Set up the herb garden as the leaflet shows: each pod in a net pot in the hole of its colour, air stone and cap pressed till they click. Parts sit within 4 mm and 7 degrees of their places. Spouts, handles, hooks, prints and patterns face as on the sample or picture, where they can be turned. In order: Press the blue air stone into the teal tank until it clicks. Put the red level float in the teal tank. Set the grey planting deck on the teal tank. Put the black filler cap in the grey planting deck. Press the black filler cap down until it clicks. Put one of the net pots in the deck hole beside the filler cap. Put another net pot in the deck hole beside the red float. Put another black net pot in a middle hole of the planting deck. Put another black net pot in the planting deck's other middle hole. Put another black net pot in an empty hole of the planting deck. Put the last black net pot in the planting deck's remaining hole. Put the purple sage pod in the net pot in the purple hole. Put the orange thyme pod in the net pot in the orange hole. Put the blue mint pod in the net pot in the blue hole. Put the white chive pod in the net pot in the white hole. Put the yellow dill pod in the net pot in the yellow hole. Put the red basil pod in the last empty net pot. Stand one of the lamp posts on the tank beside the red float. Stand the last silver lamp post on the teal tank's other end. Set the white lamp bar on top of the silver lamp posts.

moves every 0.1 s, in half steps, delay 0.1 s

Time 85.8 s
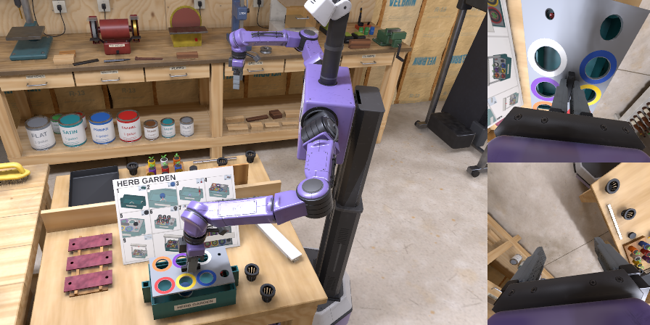C536 R497713700500600500488500401094e576667727 L468761460489599497527500404012e555683461

L500524502
L500528502
L502532502
L502530500
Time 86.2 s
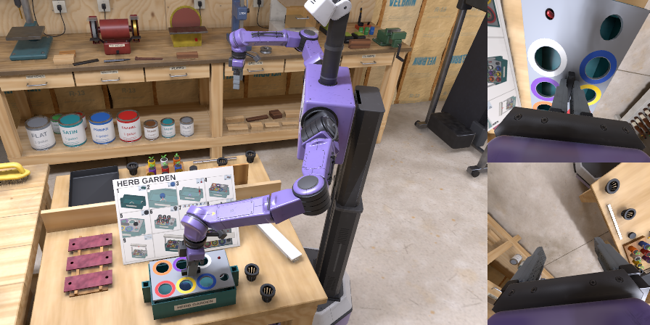C536 R497713700500600500488500401094e576667727 L468766461489599497527500404012e552680462

L500526500
hold
L500506500
hold
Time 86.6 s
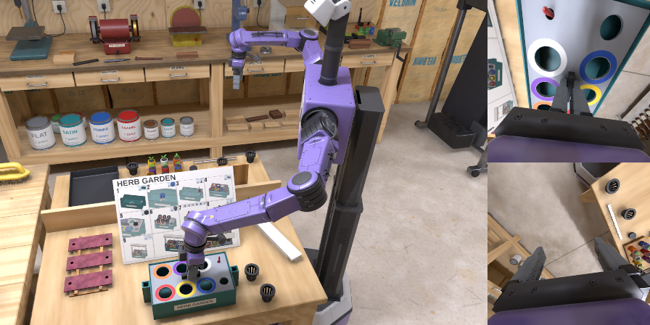C536 R497713700500600500488500401094e576667727 L468770461489599497526500404012e549678462

hold
hold
L500502500500500498519
hold
hold
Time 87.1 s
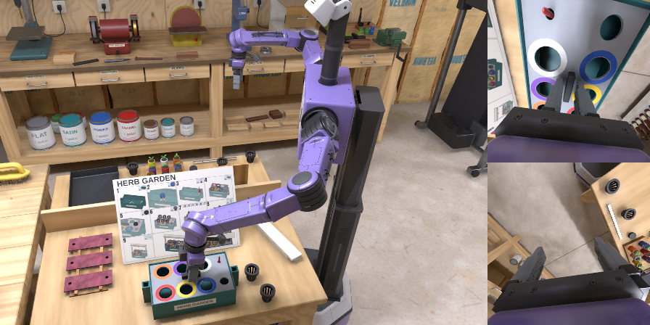C536 R497713700500600500488500401094e576667727 L468770461489599497527500404026e549678462

hold
R498502498500500500460 L500494500
R489514482 L500476500
R475528459500498500500 L502452502
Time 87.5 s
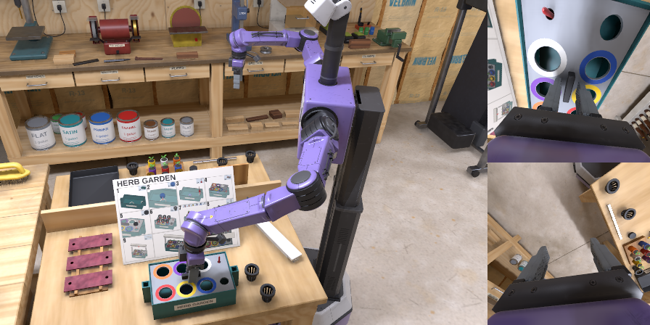C536 R497713700500600500488500401064e576667727 L468769461490599497527500404031e548677462

R460546433500496500500 L502428513
R449560415 L503412527502500498500
R443568405500496500500 L504406552501500496500
R440572401500496502500e398472460 L508408575501500494500
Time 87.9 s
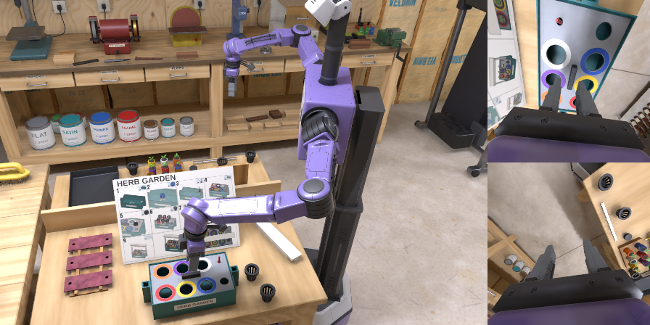C536 R490722688500600501490501401054e567661724 L468756463490599498527500404031e555683461

R440572401498494502500e395486453 L509412591501500494500
R440574399498494502500e394496447 L512414596502500492500
R440572399498494502500e396502439 L512414598
R438572398e397512431 L512414598503500493500
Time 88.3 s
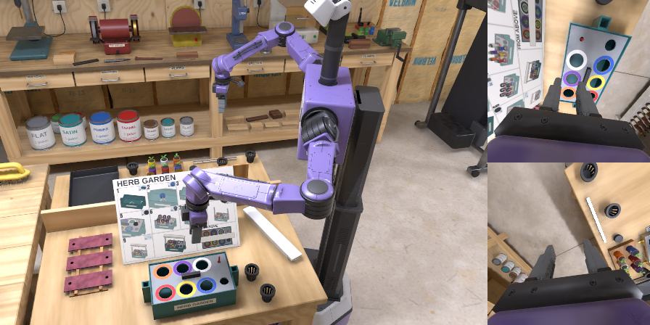C536 R479735671501600501493501400054e548657716 L470741479493600498527500404031e556684461

R438572398500496502500e402522426 L512414598503500493500
R438572398500496502500 L512414596503500493500
R438572398498494502500 L512416596502502492500
R440572401 L510420594502502492500
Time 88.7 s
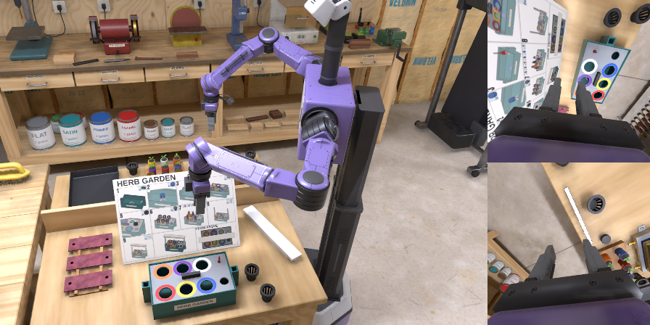C536 R468748653501600501496501400054e530659703 L472725496496600499527500404031e551677462

R440570399497496504500e430554407 L510434577
R440570401499496504500e437564402 L507450558503500494500
R441574403500494502500 L506472534
R446574410
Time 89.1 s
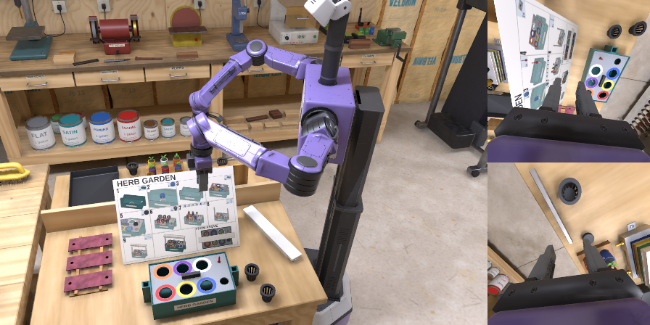C536 R457760635501600500498500400054e517668686 L473714509500600499526499403031e545667464

R462570434
R477558461499498504500
R489538486
hold
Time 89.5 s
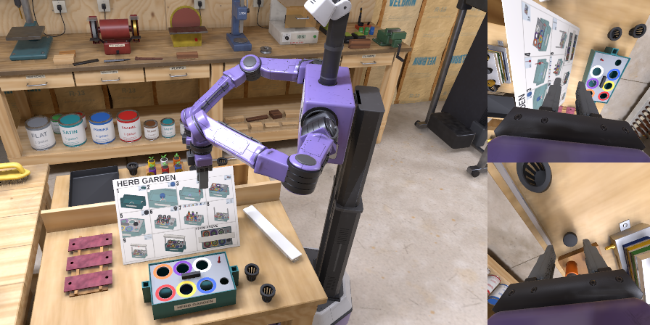C536 R451771624501600500500500400054e511679670 L473714509500600500526500403031e544665465

hold
R500500500
hold
hold
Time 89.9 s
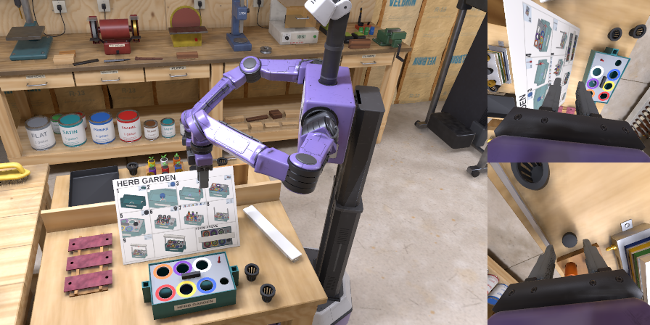C536 R451774624500600500501500400054e511681669 L473713510500600500526500403031e544665465

hold
hold
hold
hold
L500498500
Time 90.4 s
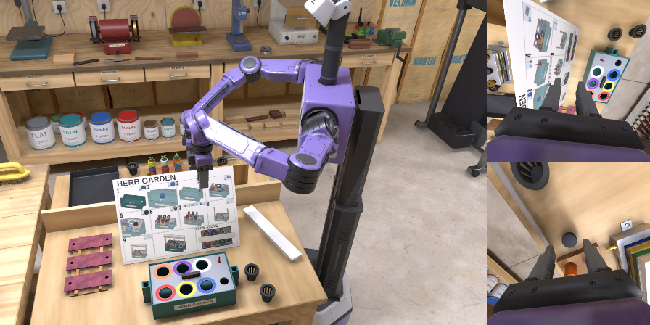C536 R451774624500600500501500400054e511681669 L473713510500600500526500403031e544665465

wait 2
R498518500
R494536499
R494554499e500546480
R496558499
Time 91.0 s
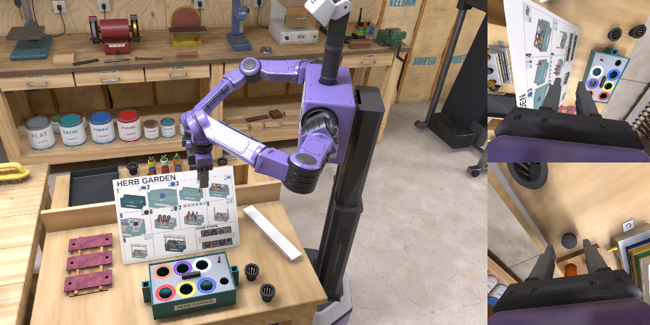C536 R450776624500600500501500400054e511683668 L473713510500600500526500403031e544665465

R498552500
R500538500500500500500
R500520500
R502510500
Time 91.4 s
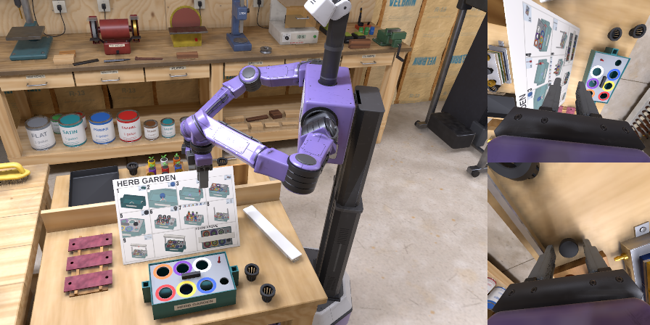C536 R450785624500600500501500400054e511690664 L473713510500600500526500403031e544665465

hold
hold
hold
R500498500500500500470
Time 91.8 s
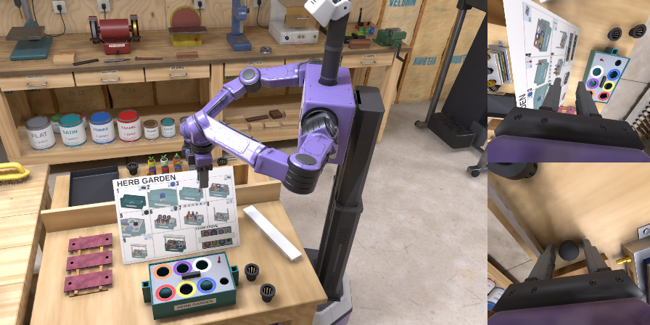C536 R450787624500600500501500400054e511691664 L473713510500600500526500403031e544665465

hold
hold
hold
R500496500
R500476500
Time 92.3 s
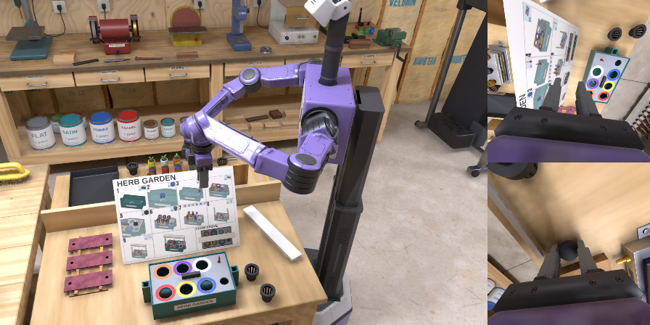C536 R450787624500600500501500400034e511691664 L473713510500600500526500403031e544665465

R500452500500502500500
R502424492500506500500
R505404483500512500500e499438524
R508390469500522500500
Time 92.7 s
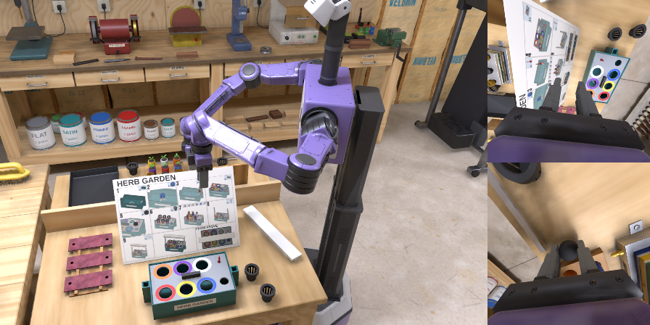C536 R450781624500600500500500400034e511685666 L473713510501600500526500403031e544665465

R510384459500528500500
R511382453500532498500
R513384452500534498500e503430486
R514384450500534498500e506432481 L500500500
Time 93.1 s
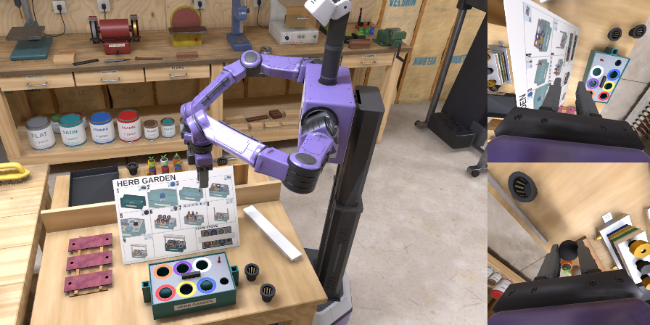C536 R451762618499600500487500401034e510672667 L473713510500600500526500403031e544665465

R514384450500534500500e508434479
R511384451500532500500e511436476
R511384453500534500500
R511384451498534498500
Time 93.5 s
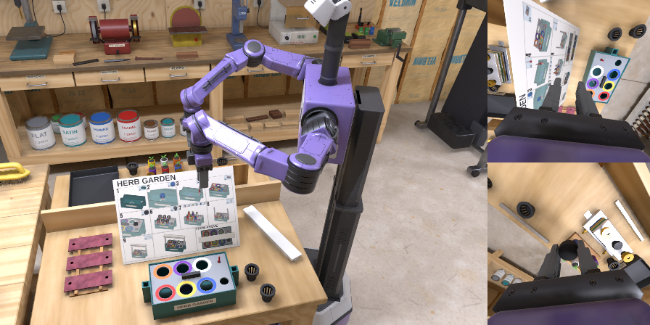C536 R454739608500600500464500407034e512659664 L473713510501600500526500403031e544665465

R511384451500534498500
R513386452500532500500e518446461
R513394454500530500500e517456463
R511434463500526500500
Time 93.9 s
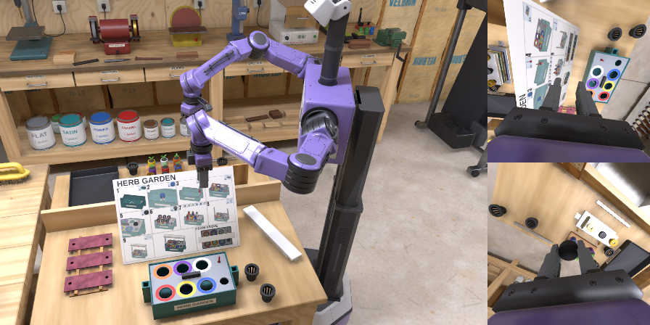C536 R456718599500600500445500416034e515648657 L473713510501600500526500403031e544665465

R507476475500518500500
R502502488500510500500
hold
hold
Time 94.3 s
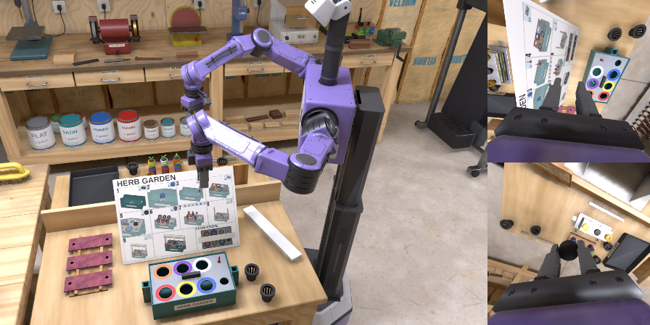C536 R458710594500600501435500424034e517645653 L473713509500600500526500403031e544665465

hold
R502500500
hold
B499500507
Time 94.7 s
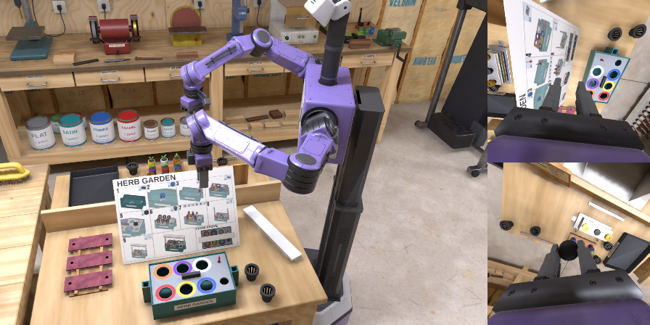C536 R457710594500600500435500424034e516645653 L473713510500600500526500403031e544665465

B497500520
R500500498 B494500535
R503498495 L505500495 B491500548
R506498493 B489499559
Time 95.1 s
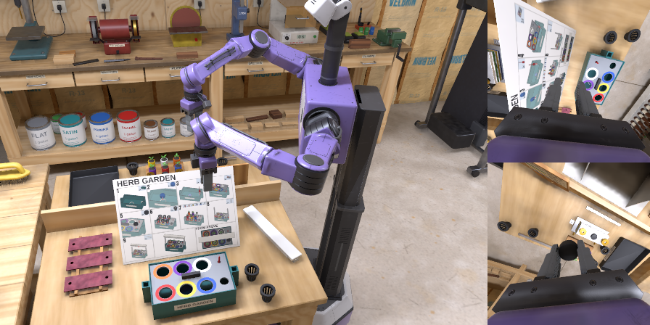C536 R458711588500600500439500421034e515645649 L478713504501600500531500405031e551665462

R506498495 B488499567
B487499572
R500500500 L502498501500498500500 B487499574
B487499575
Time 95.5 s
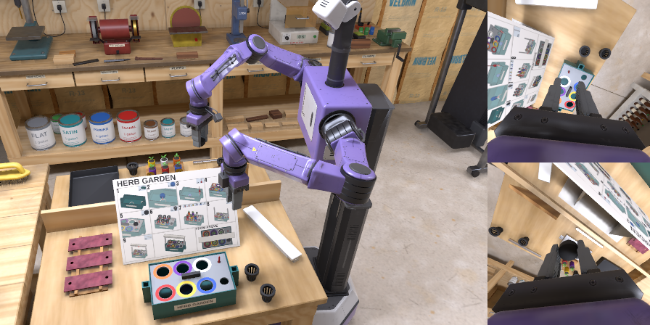C536 R467710561500600500455500411034e510645633 L503713483500600500549500413031e582665457

B487499572
B488499567
B490499558
L498500503 B492499547
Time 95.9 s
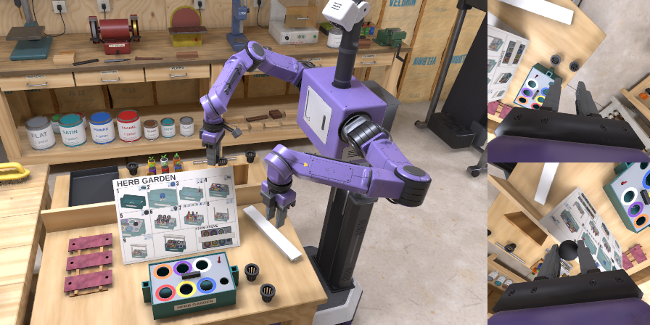C536 R480710538500600500472500404034e509645614 L530713468500600501565500424031e617666458

R496500505 B494500534
L495500503 B496500521
L494500503 B500500510
R496500504 L494500503500502500500 B507500512
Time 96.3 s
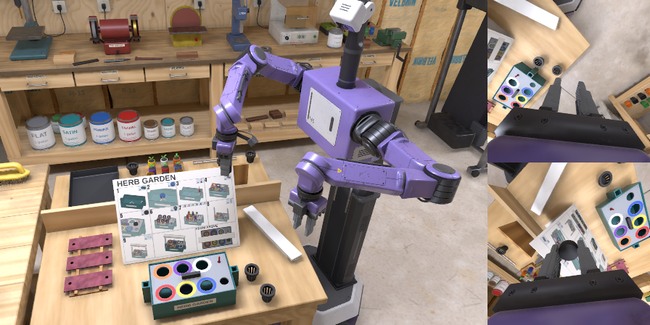C536 R492710523500600500486500401034e510645605 L551713461500600501575500433031e634665461

B517500525
R494502497 L497502497500500500500 B527501542
B536502556
R499504490 L500504492 B543502566
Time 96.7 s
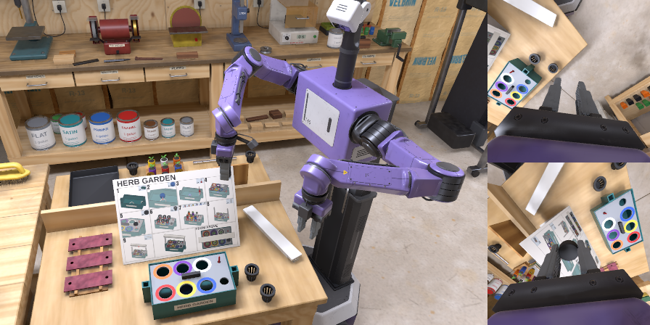C536 R491710514500600499492499400034e503645596 L554713456500600500578500438031e637665460

R502502493 L502502493 B548503570
B549503573
B547503572
B543503565
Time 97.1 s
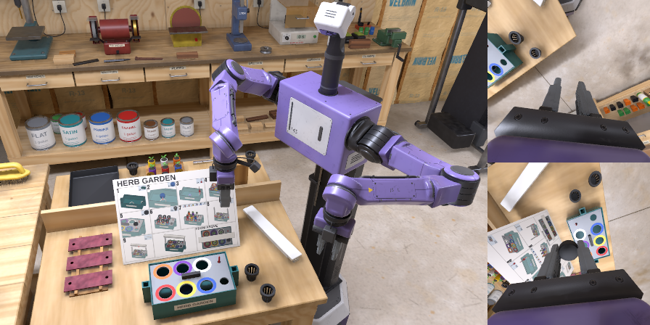C536 R492710485500600500510500400034e489645564 L565713439500600500588500453031e647666459

B537502555
B528501542
L500498504 B518501527
R498496507 B508501512
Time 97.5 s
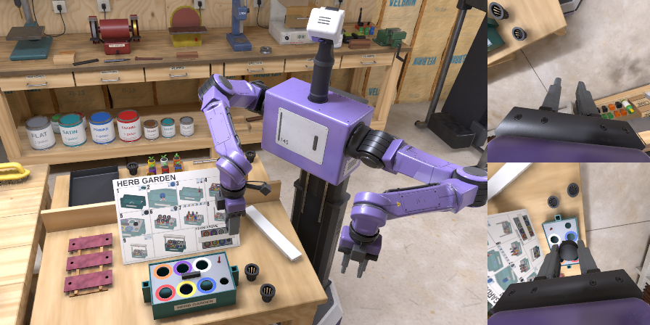C536 R499711457500600500528500404034e482645537 L578714425500600501595500470031e655666460

R499496509 L496496508
L498496507
hold
hold
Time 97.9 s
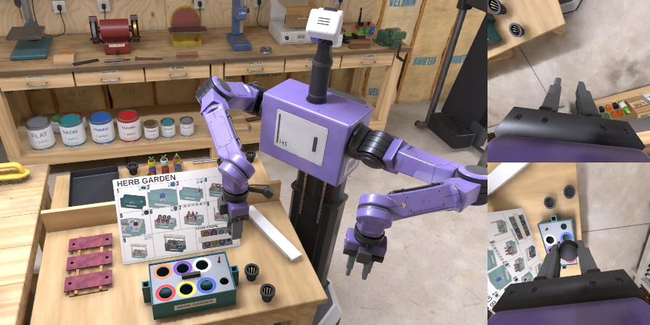C536 R501710453500600500531500405034e481645534 L581713423500600500596500473031e656665460

hold
hold
hold
hold
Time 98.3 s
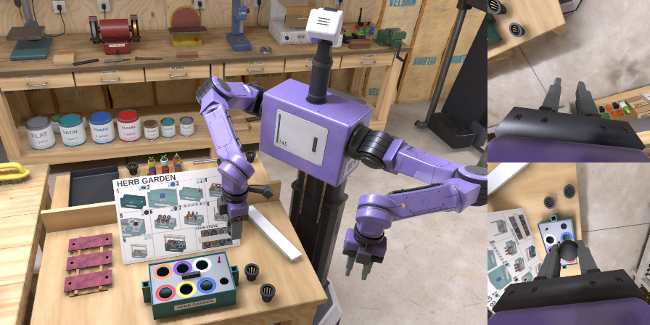C536 R500710453500600500531500405034e481645534 L581714423500600500596500473031e656665460

R497518503 B500500500
R493542505
R488572509500502500500
R485592512500504500500e478532498
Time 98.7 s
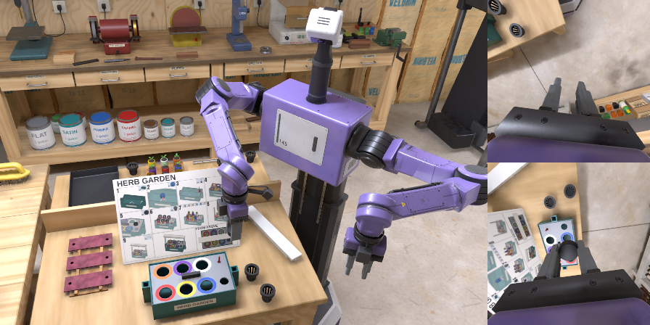C536 R500713454500600500531500405034e480646534 L581713423500600500596500473031e656665460

R484606514e477540496
R484612514500504500500e478546493
R484612514e482546492
R486612514500504500500e485548493
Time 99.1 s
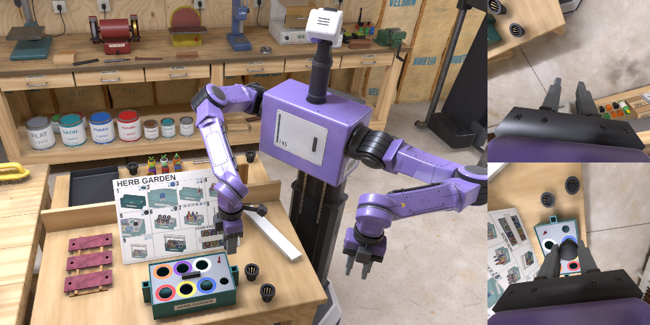C536 R497731456500600500529500404034e477652533 L581713423500600500596500473031e656665460

R487608511e490550491
R489600510e493546494
R492580507498502501500e497540492
R495558504
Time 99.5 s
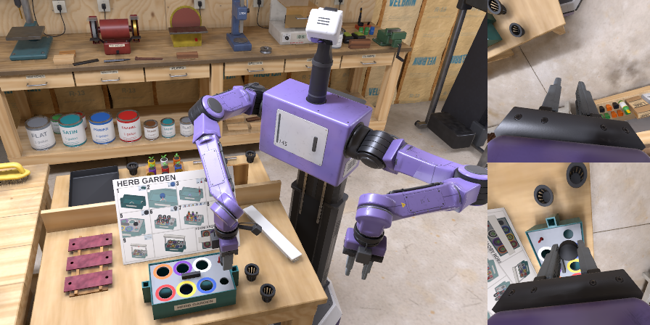C536 R495748457500600501527501404034e475661531 L581713423500600500596500473031e656665460

R499532503
hold
hold
R500500500
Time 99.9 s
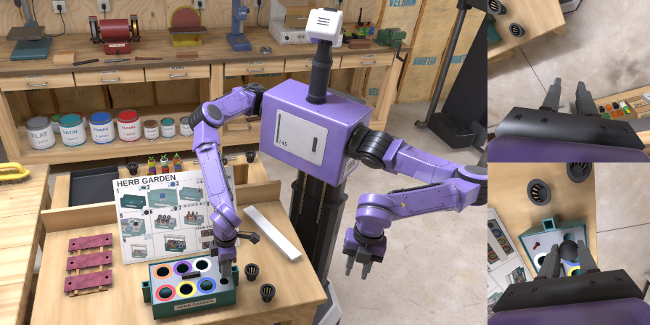C536 R494758458500600500526500404034e475665531 L581713423500600500596500473031e656665460

hold
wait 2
R497522499
R497546497
R497560497
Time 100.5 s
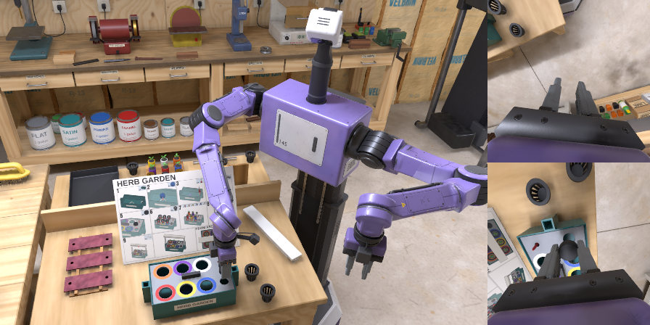C536 R494759458500600500526500404034e475666530 L581713423500600500596500473031e656665460

R497558497500498500500
R497544499
R501532502
R501524502
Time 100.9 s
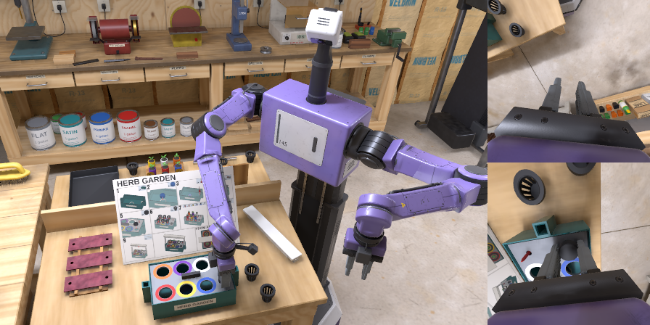C536 R494770457500600500527500404034e477673528 L581713423500600500596500473031e656665460

R499522503
R499524503
hold
hold
R499528503e496522500
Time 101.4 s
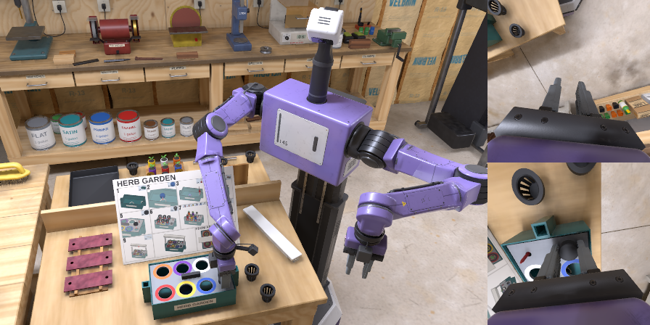C536 R494770457500600500527500404034e477674528 L581713424500600500596500473031e656665460

R499530503e496522501
R499534503
R499536503
hold
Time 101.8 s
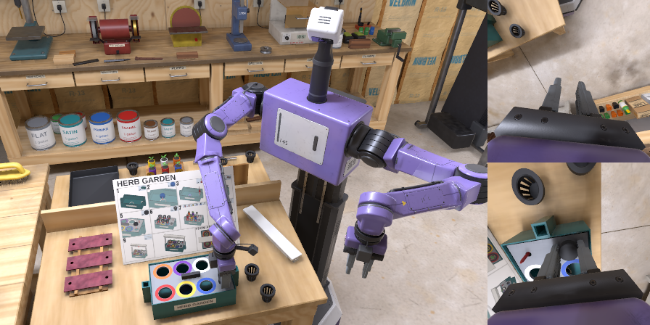C536 R494770457500600500527500404034e477675528 L581713424500600500596500473031e656665460

R499538503
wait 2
R499518503
R499504503
R499500503
hold
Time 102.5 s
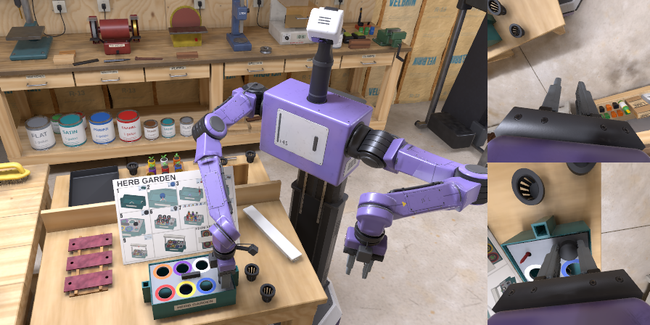C536 R494770457500600500527500404034e477674528 L581713423500600500596500473031e656665460

hold
hold
R500498500
R500498500500500500510
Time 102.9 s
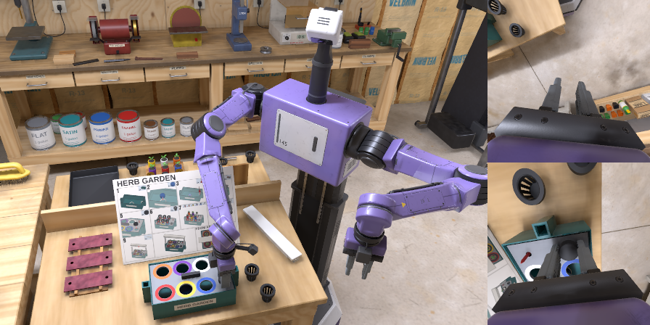C536 R494770458500600500527500404034e476674528 L581713423500600500596500473031e656665460

hold
hold
R500490500
R500480500
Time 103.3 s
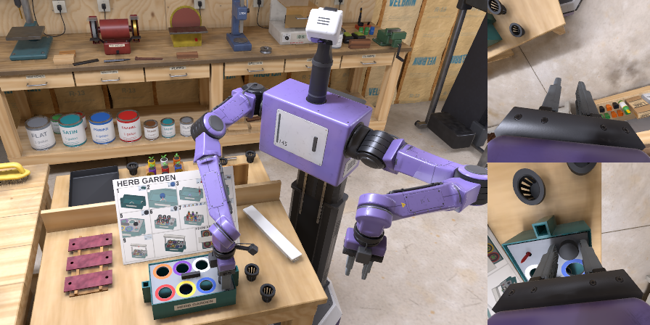C536 R494770458500600500527500404044e476673529 L581713423500600500596500473031e656665460

R500474500
R501476502
hold
hold
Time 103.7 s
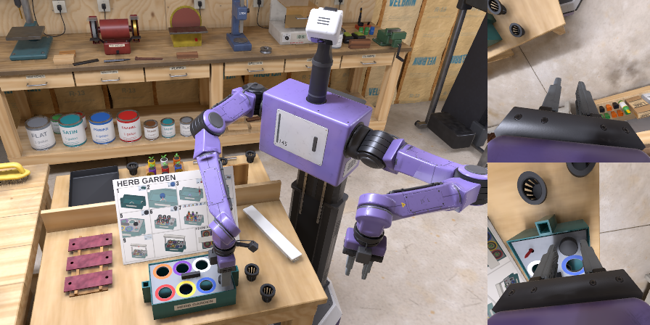C536 R494766458500600500527500404044e476670529 L581713423500600500596500473031e656665460

hold
R500500500500500500463
hold
hold
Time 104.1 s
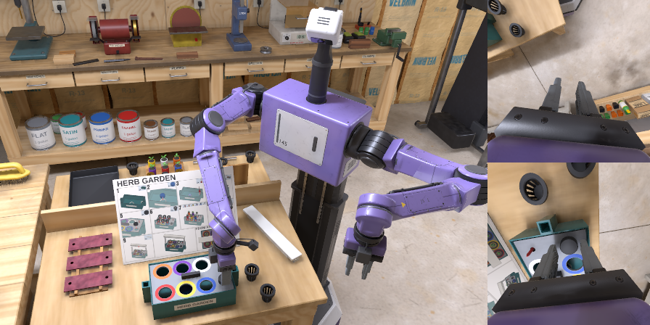C536 R494765458500600500527500404033e476670529 L581713423500600500596500473031e656665460

R500500500
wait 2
R500504500
R500508500
R500514500
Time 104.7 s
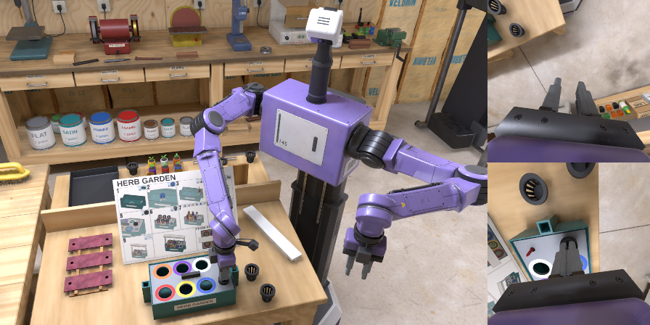C536 R494765458500600500527500404004e476670529 L581713423500600500596500473031e656665460

R500516500
R500518500
R500524500
R498528501502500499500
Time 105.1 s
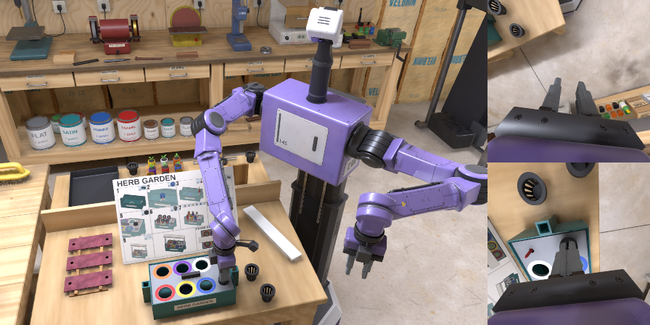C536 R494766458500600499527500404004e476671529 L581713423500600500596500473031e656665460

R498530501
R498530501
R498532501
R498534501
